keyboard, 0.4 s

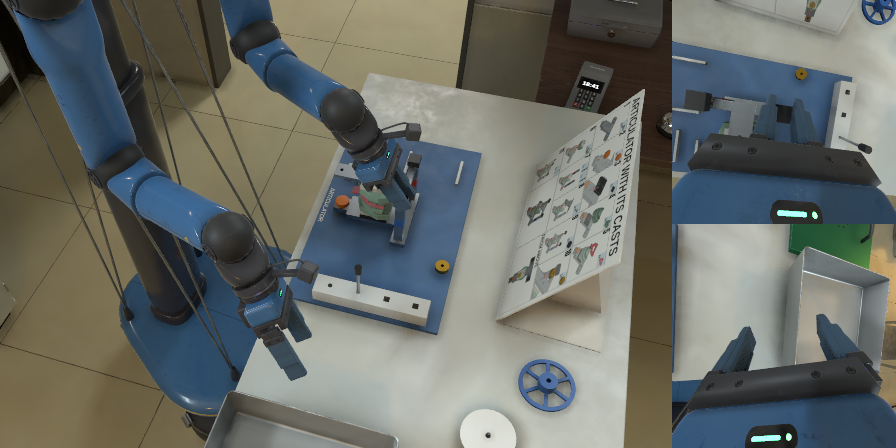R -82 994 531, 42 82 -40, -4 -42 -91, 86. L 105 1008 857, 50 85 -16, -29 0 -96, 23. Base. Camera 1157, -2 78 62, 100 2 0

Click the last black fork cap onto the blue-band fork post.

L> r8 w1 x11
